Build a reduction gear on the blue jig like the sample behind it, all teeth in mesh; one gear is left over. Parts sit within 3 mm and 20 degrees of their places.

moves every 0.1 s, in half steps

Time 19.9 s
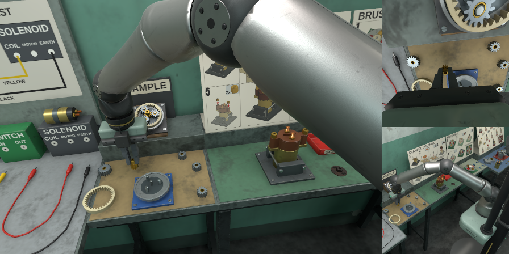C534 R455607370500600500600500507012e513510315

R549452441500514500500
R553466437500516500500
R546482441499514499500
R538494450499512499500
R526506467
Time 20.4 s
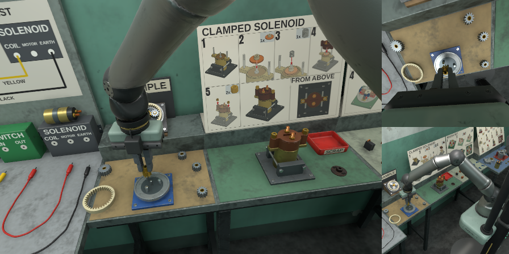C534 R467601354500600500600500495012e521491305

R514516486
R503516497500502500500
hold
hold
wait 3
R500502500
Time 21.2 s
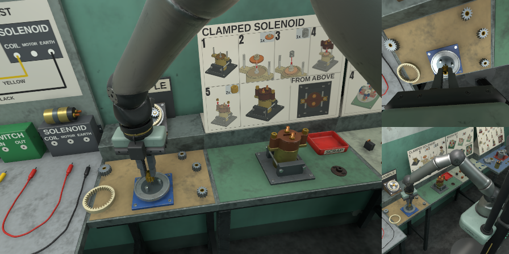C534 R468604353500600500600500494012e521490304

R500506500497500500500
R500510500
R501510501500502500500
R500510500
R500512500
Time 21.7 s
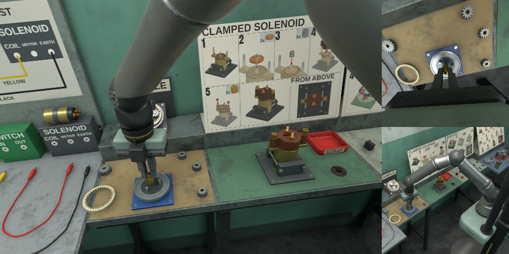C534 R468606353500600500600500493012e521491305

R500512500
R500510500
R500510500
R500510500
hold
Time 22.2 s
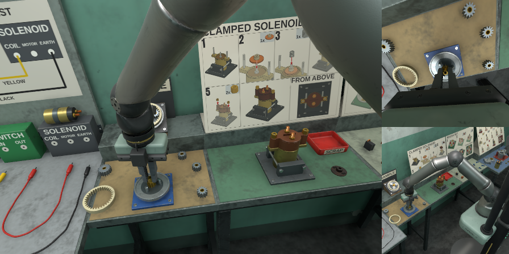C534 R468609353500600500600500493012e520493306

hold
R500502500500500500526
hold
hold
hold
R500498500
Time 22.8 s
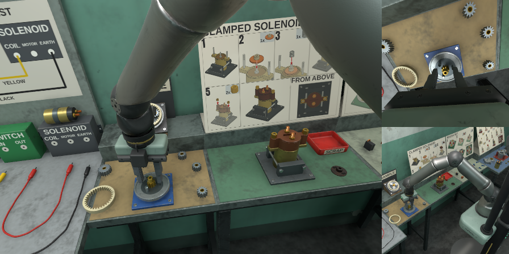C534 R468609353500600500600500493038e520493306

R503486503
R507470504
R528470517500498500500
R556482535
R574496547500498500500
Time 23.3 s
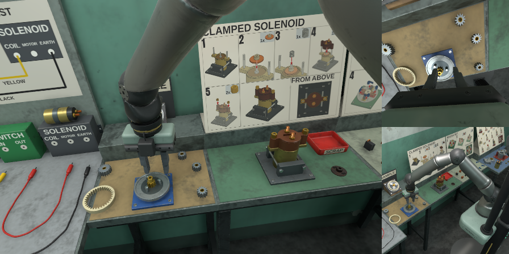C534 R475604358500600500600500494038e525489307

R580508550500496500500
R576516549
R568516544500498500500
R556518535
R543522525501498499500
